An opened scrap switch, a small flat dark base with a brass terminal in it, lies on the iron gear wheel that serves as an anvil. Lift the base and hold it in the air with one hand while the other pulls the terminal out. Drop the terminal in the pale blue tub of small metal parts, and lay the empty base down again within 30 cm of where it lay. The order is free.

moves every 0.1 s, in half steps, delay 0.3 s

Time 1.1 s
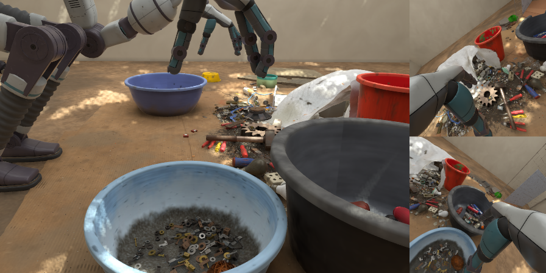C523 R505523375499600499600501510119t521486652i530630654m506630655e375479329 L515536545500600500401500489119t521514652i530370654m506370654e389530564

hold
R500506500 L500506500
R500520500e502508495 L500522500e500520496
R500538500e503520492 L500540500e500538494
R502552499e503530492 L500552500e499548492
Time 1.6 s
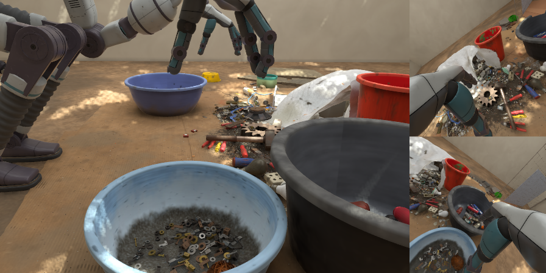C523 R505524375499600499600501510119t521486652i530630654m506630655e374479329 L515536545500600500401500489119t521514652i530370654m506370654e388530564

R502552499e501532497 L503550501e497544493
R500548500e499530498 L500548500e494540492
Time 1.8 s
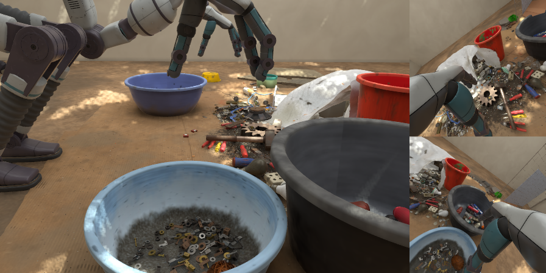C523 R505527375499600499600501510119t521486652i530630654m506630655e375480328 L515540545500600500401500489119t521514652i530370654m506370654e388533564

R500542500e499528498 L500542500e495536493
R500530500e499520498 L500530500e498530494
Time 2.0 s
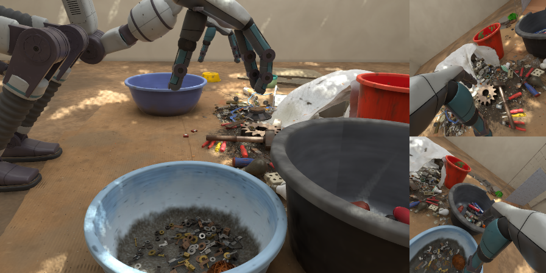C523 R505533375499600499600501510119t521486652i530630654m506630655e375484328 L515545545500600500401500489119t521514652i530370654m506370654e388538563

R498514501e501508497 L500514500
R498504501
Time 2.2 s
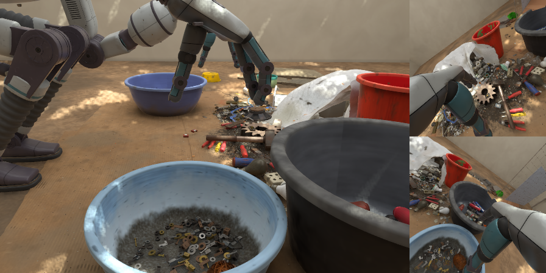C523 R506537375499600499600501510119t521486652i530630654m506630655e375487328 L515550545500600500401500489119t521514652i530370654m506370654e387542562

hold
hold
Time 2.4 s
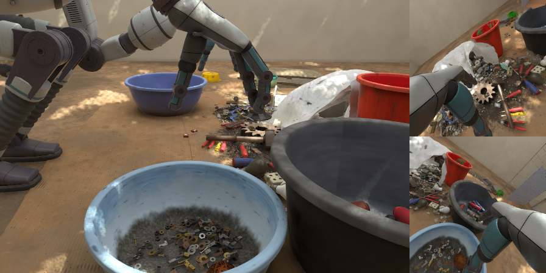C523 R505539375499600499600501510119t521486652i530630654m506630655e375488327 L515552546500600500401500489119t521514652i530370654m506370654e387544562

hold
hold
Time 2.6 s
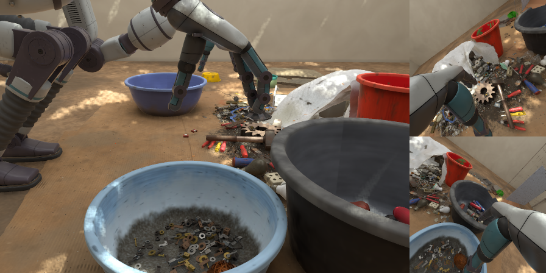C523 R505539375499600499600501510119t521486652i530630654m506630655e375488327 L515552545500600500401500489119t521514652i530370654m506370654e387544562

Ri499500500m500495500
Ri496500500m500471496
Ri494500499m501438475
Ri493500499m502436452
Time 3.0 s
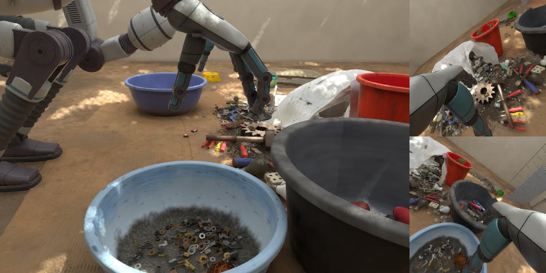C523 R505539375499600499600501510119t521486652i530630654m506629654e375488327 L515552545500600500401500489119t521514652i530370654m506370654e387544562

Rm502458448
Rm502483467
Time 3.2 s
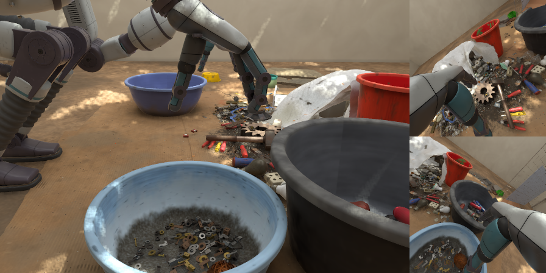C523 R505539375499600499600501510107t521486652i526629653m506598649e375488327 L515552545500600500401500489119t521514652i530370654m506370654e387544562

Rm501495488
Rm501498493
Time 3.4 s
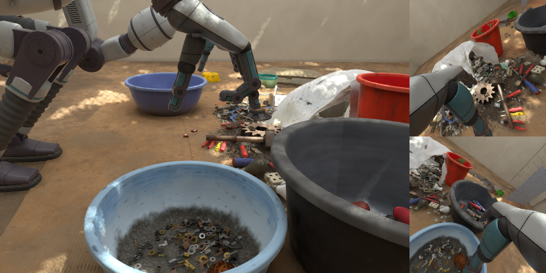C523 R505539375499600499600501510088t521486652i522629653m507559610e375488327 L515552545500600500401500489119t521514652i530370654m506370654e387544562

hold
hold
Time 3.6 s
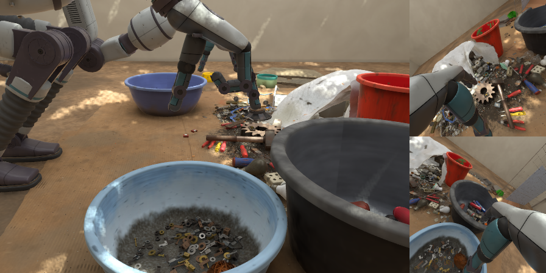C523 R505539375499600499600501510085t521486652i522630653m508555599e375488327 L515552545500600500401500489119t521514652i530370654m506370654e387544562

Li498500500m500510500
Li496500500m500537493
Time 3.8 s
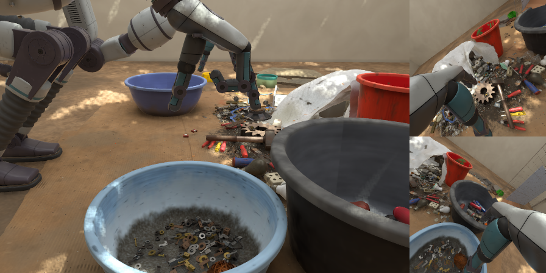C523 R505539375499600499600501510085t521486652i522630653m509555595e375488327 L515552545500600500401500489119t521514652i530370654m506370654e387544562

Li493500499m501565468
Li493500499m502562450
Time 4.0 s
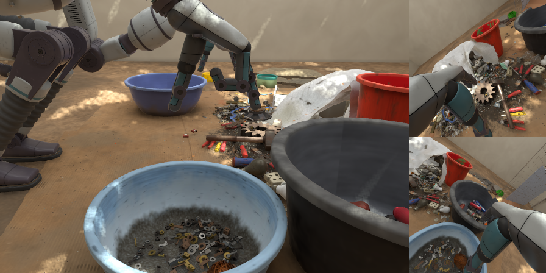C523 R505539375499600499600501510085t521486652i522630653m509555594e375488327 L515552545500600500401500489119t521514652i530370654m506372655e387544562

Lm503537448
Li498500500
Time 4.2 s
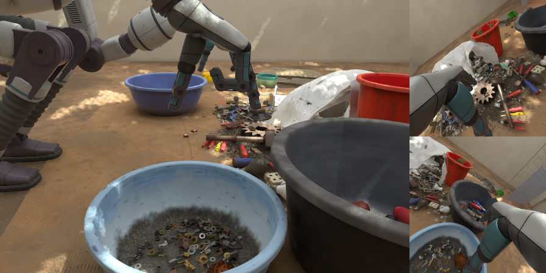C523 R505539375499600499600501510085t521486652i522630653m509555594e375488327 L515552545500600500401500489104t521514652i526371653m505409646e387544562

hold
Lm500501496
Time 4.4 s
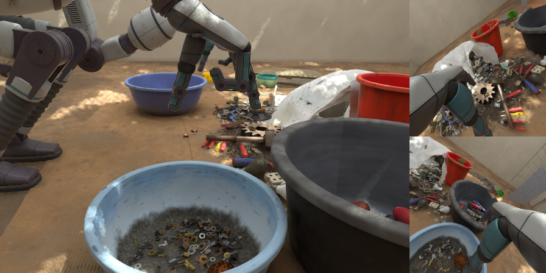C523 R505539375499600499600501510085t521486652i522630653m509555594e375488327 L515552545500600500401500489087t521514652i522371653m508443607e387544562

hold
Lm500500499
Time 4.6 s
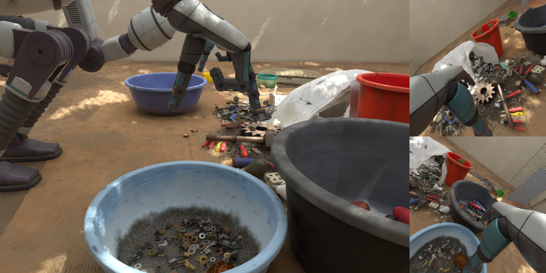C523 R505539375499600499600501510085t521486652i522630653m509555594e375488327 L515552545500600500401500489086t521514652i521370653m508445595e387544562

hold
hold
hold
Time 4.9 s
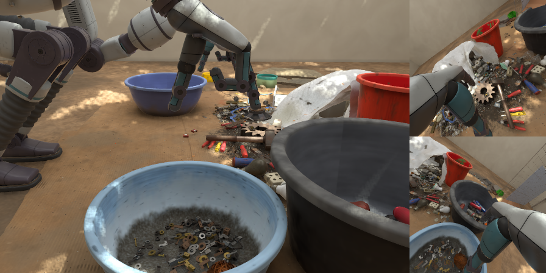C523 R505539375499600499600501510085t521486652i522630653m509555594e375488327 L515552545500600500401500489085t521514652i521371653m508446593e387544562

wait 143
R502500504i500497501
R506506524t500504501i500489502 L499502509494502500500t500496501i500503501
R514514548t500507502i500486502 L498502520486502502500t500493502i500507502
R521524576500502500500t500510501i500486501 L497504534478504500500t500490501i500510501
R526528593t500511500i500489500 L496506538474506500500t500489501i500511501
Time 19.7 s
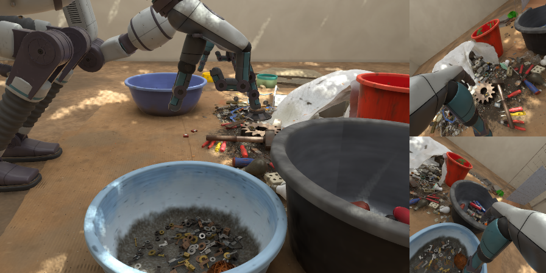C523 R506540377499600499600501510083t521487652i522626654m509555594e376488328 L515552546500600499401500490084t521513652i521371653m508446593e387544562

R529530605501502497500t500511500i500489500 L495506545470506500500t500489500i500510500
R529530607501502497500t500510500i500489495 L496506547468506500500t500490500i500510500
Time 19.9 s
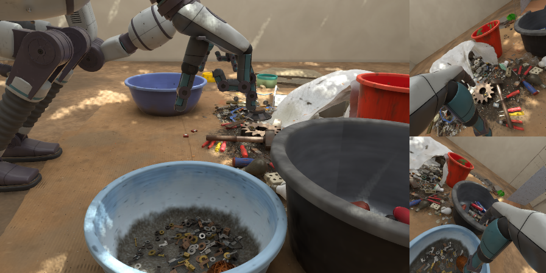C523 R508542384499600499600501509072t521493654i522615655m509555594e380492329 L515552549499600492400499491075t522507654i521378655m508446593e386543564

R529532607t500510500i501489489 L494506548466506501500t500491500i500511500
R529532607499502498500t500510499i502490485 L496508547466508501500t500490500i500511500
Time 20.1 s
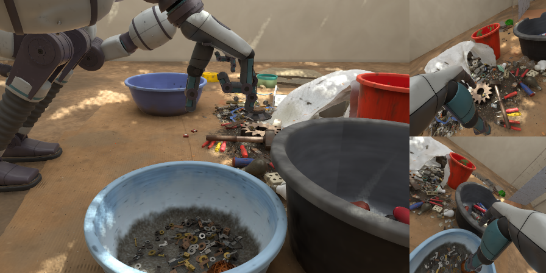C523 R511545394500600499600501508061t522500653i522609655m509555594e386499334 L514552552499598482400498494065t522500654i521385655m508446593e385543567

R529532607499504498500t500510493i502491485 L497508549466508501500t500490500i500511500
R528532610t501511487i502491491 L497508549468506500500t500491500i500511500
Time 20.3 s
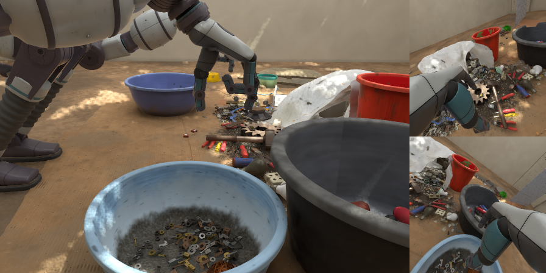C523 R514548405500600500600500508051t522506653i522600650m509555594e392507341 L514553556498596471400497496055t522494654i521391655m508446593e384542570

R529532607501502497500t502511482i501491496 L496506547468506500500t500491500i500505500e508494514
R529532607501502497500t502509486i501490500 L495508545466506501500t500491500i500505500
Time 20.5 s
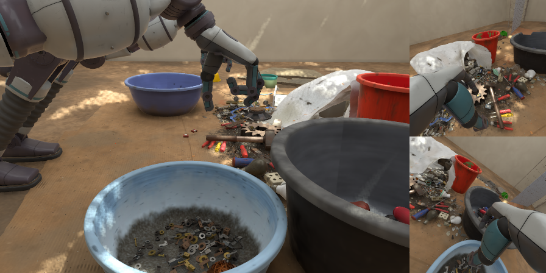C523 R517552416500600499600500506041t522513652i524594639m509555594e398515349 L513554561496592460400496500046t522488654i521398655m508446593e384541572

R529530607t501508492i501489500 L497508545467506503500t500499499i500505499
R529530607500502500500t500509497i501490500 L496510547468506502500t501489498i502517497m500500497
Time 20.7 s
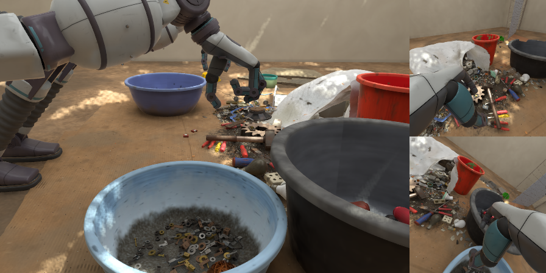C523 R520555427501600499600500506030t523520641i525588635m509555594e403522358 L513554565495587450400496502038t522483654i521404655m508446593e384540574

R529530607499502498500t500508499i501495499 L498508546468506500500t500500499i500501500m501500500
R529532607501502497500t500506500i500497500 L496510547468506500500t500496500i500502500m500500501
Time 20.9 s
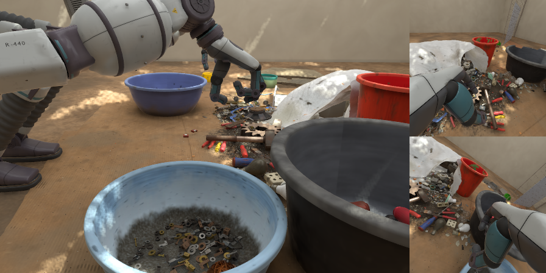C523 R523558438501600500600499505022t524525634i526582636m509555594e407527367 L512555569493580440400495505033t522479654i522406655m508446593e385540576

R528532608501502497500t500507500e537530589 L497510545468508500500t499502501i499493502m500500502
R529532607t500508500e537524589 L496510543468508502500
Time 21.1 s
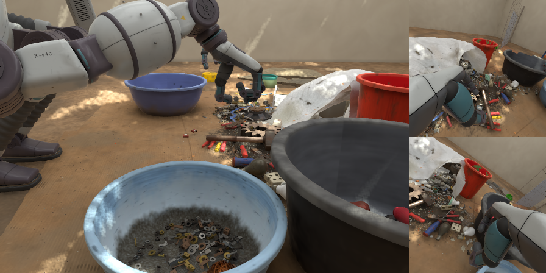C523 R526561449501600499600499504014t524531633i526576635m509555594e412532377 L512555574492573432400496508024t522475652i523415653m509446591e387539577

R529532607499504498500t500500499i500497499m500500499e536522591 L498508542470506502500
R529532607t501506497i502491496m500500496e532518593 L496508538475504502500i500499500
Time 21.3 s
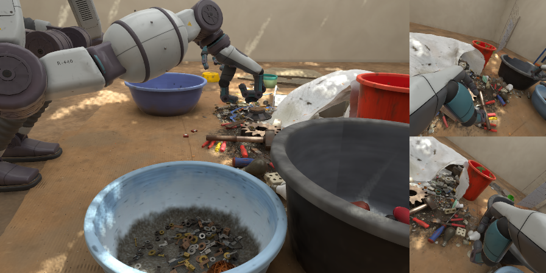C523 R529565460501600500600499503010t524534634i526576636m509555593e416535386 L511556578490565424401497511027t522476653i522410654m509446593e390538579

R529534607501502497500t500499500i500499500m499500500e531514591 L498506531478504500500
R529534605501502497500t500502501i499502501e531508589 L498506527481504501500
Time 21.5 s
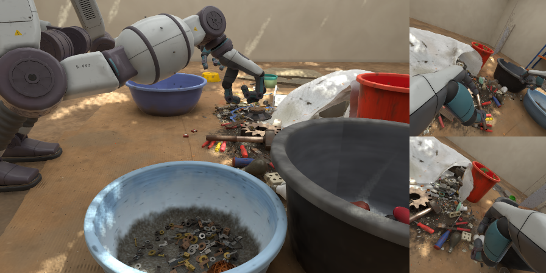C523 R532568470501600499600499502006t524538633i526575636m509555593e420537396 L511556582488556418401498513029t521477653i522408655m509446593e393537581

R529534605t500499501i499504502m500500502e545498572 L499506524483504501500
R528534608501502497500t500503501i500502501e569480547 L498506520486504502500
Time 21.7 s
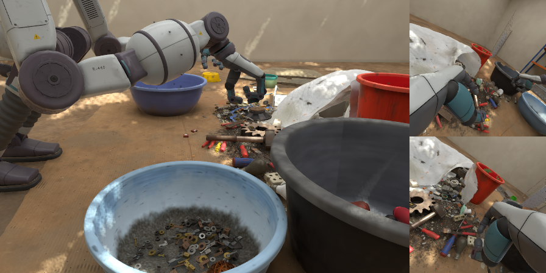C523 R535571481502600499600498502002t524540632i528570633m509555591e423539405 L511557585486549414401499515030t521477653i522408655m509446593e396536582

R529536605501502497500i500501500e576474542 L498504516487504501500
R530538602501502497500t500502500e557480563 L499502513492502501500
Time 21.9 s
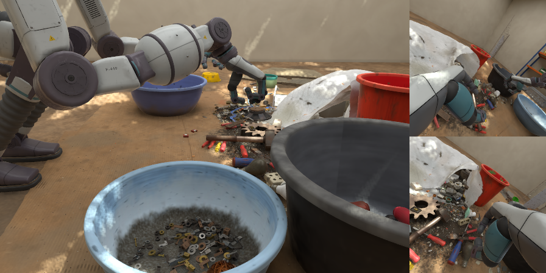C523 R538575492502600499600498501004t524539633i527574635m508555593e428539414 L511557588485544411401499516030t521477653i522408655m509446593e398535583

R528540603502502499500e538488586
R528542603502502499500e529488596 L501500502498500501500
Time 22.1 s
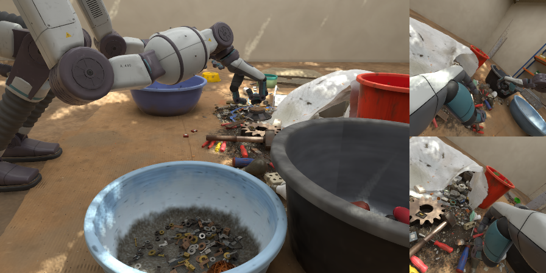C523 R541578503503600499600497500003t524541634i527574635m509555593e436536418 L510557589484539410402500518030t521477653i522407655m509446593e400534584

R529544601501502497500e527482597
R529548601501502497500e530476594
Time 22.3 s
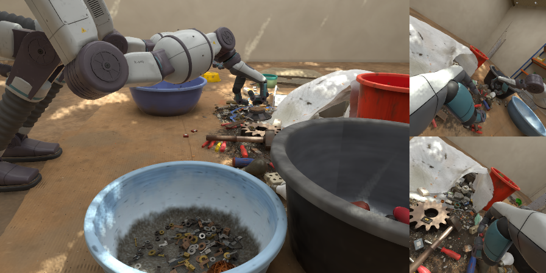C523 R544582514503600499600497499002t524542633i527574635m509555593e440534427 L510557590484538409402500518030t521477653i522407655m509446593e401534584

R524552598e549462577
R522558588502502499500e567450561
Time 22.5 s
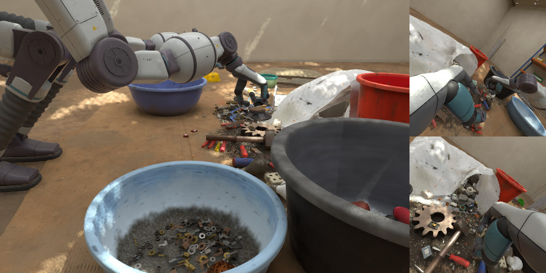C523 R548587524503600499600497498002t524542633i527575635m509555593e443533437 L510557590483537409402500518030t521477653i522407655m509446593e401534584

R520562570e565446551
R517564556e552450552
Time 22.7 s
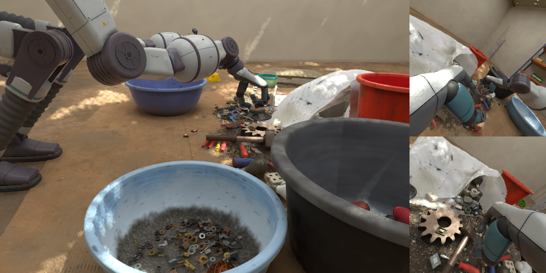C523 R550592534503600499600497498003t524542633i527575635m509555593e448529446 L510557590483537409402500518030t521477653i522407655m509446593e401534584

R513560542e538456549
R510552535e529462549
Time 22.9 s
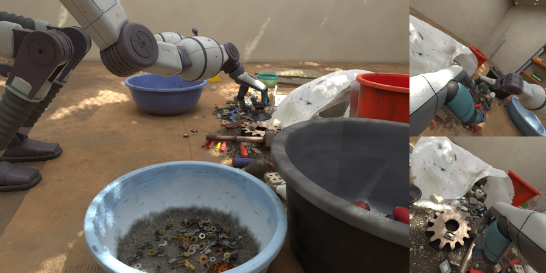C523 R552598542504600499600496497003t524542633i527575635m509555593e455523452 L510557590483537409402500518030t521477653i522407655m509446593e401534584

R508540525502502499500e522468543
R508528518e518470534
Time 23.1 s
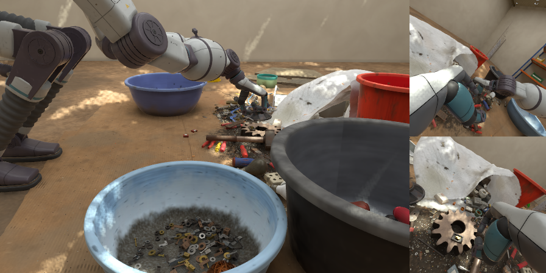C523 R554604547504600499600496497003t524542633i527575635m509555593e459518458 L510557590483537409402500518030t521477653i522407655m509446593e401534584

R505516511
hold
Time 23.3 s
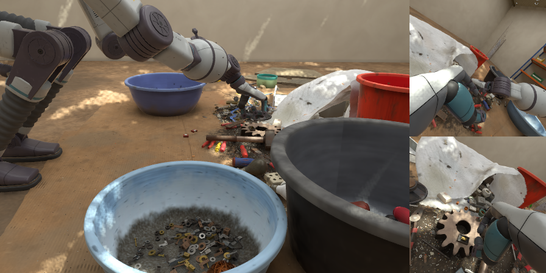C523 R555608550504600499600496497003t524542633i527575635m509555593e462515463 L510557590483537409402500518030t521477653i522407655m509446593e401534584

hold
hold
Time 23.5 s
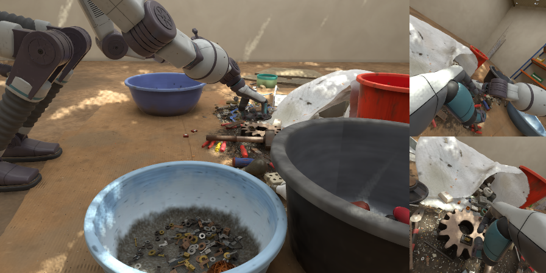C523 R555610551505600499600495497003t524542633i527575635m509555593e463513465 L510557590483537409402500518030t521477653i522407655m509446593e401534584

hold
R499510507500498500500e506490510
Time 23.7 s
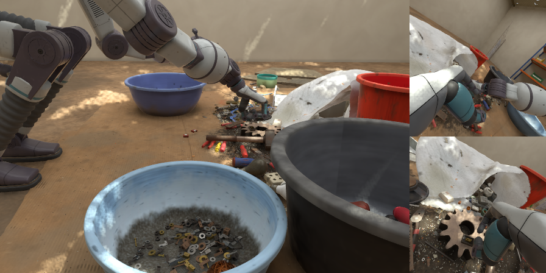C523 R555610551504600499600496497003t524542633i527575635m509555593e463513465 L510557590483537409402500518030t521477653i522407655m509446593e401534584

R497522514500496500500e510480524
R498528516500496500500e505478533
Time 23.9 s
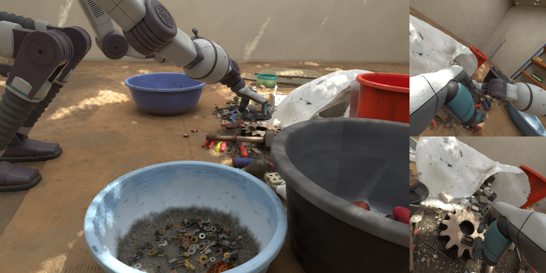C523 R555610551504600499600496497003t524542633i527575635m509555593e463513465 L510557590483537409402500518030t521477653i522407655m509446593e401534584

R498528510e498484531
R498524505503498501500e497492525
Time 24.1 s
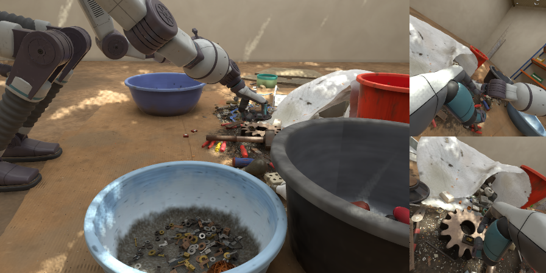C523 R555612553505600499600495498003t524542633i527575635m509555593e464511468 L510557590483537409402500518030t521477653i522407655m509446593e401534584

R501520502e500490520
R502516499e501490517
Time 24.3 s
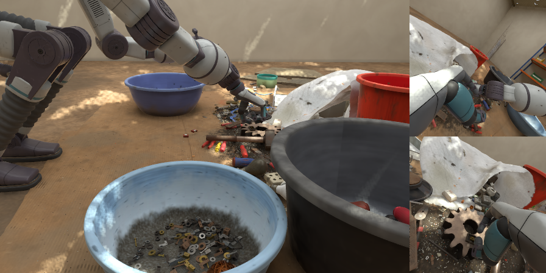C523 R555615554504600499600496499003t524542633i527575635m509555593e464509471 L510557590483537409402500518030t521477653i522407655m509446593e401534584

R501512502e501490517 L500500500
R499508498
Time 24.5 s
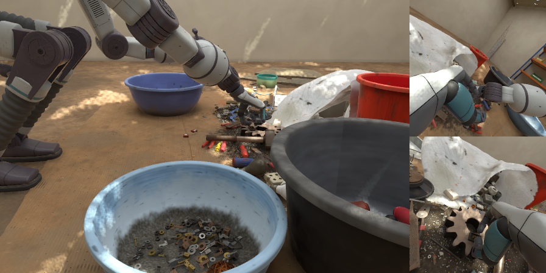C523 R555618554504600500600496499003t524542633i527575635m509555593e464508473 L510557590483537409402500518030t521477653i522407655m509446593e401534584

hold
hold
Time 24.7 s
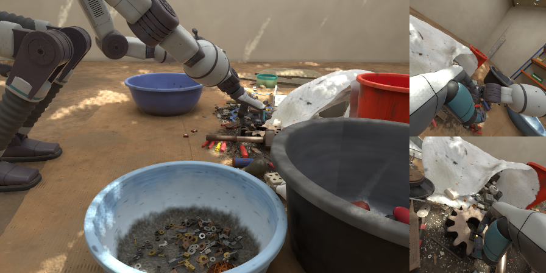C523 R555619554504600500600496499003t524542633i527575635m509555593e464507475 L510557590483537409402500518030t521477653i522407655m509446593e401534584

hold
hold
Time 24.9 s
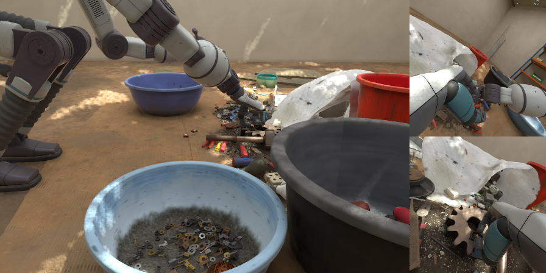C523 R555619554504600501600496499002t524542633i527575635m509555593e464507475 L510557590483537409402500518030t521477653i522407655m509446593e401534584

R500502500
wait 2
Rt500501500
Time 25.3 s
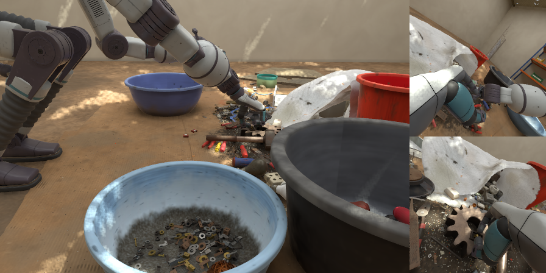C523 R555619554504600501600496499002t524542633i527575635m509555593e464507475 L510557590483537409402500518030t521477653i522407655m509446593e401534584

R500500500t500504500
hold
Rt500504500
Rt500503500
